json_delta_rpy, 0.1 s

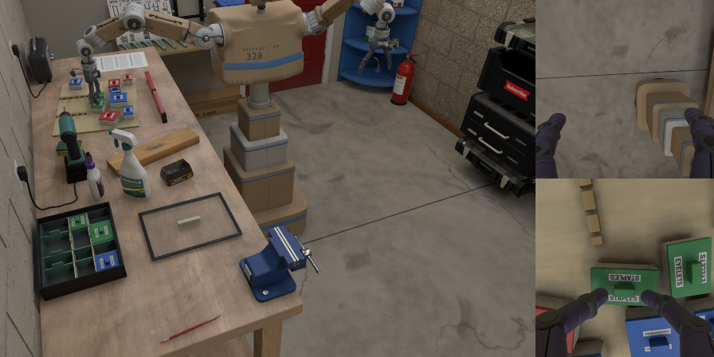R -90 -774 951, 0 0 -100, -95 32 0, 35, tips 0 -26 146, 0 26 147. L 440 356 1148, 0 0 -100, 0 -100 0, 126, tips 0 75 146, 0 -74 147. Base. Camera 1882 -771 1965, -71 31 -63, 39 92 2

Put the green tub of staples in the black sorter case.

{"right": {"position": {"x": 0.2, "y": 0.4, "z": -2.9}, "grip": 0.29}}
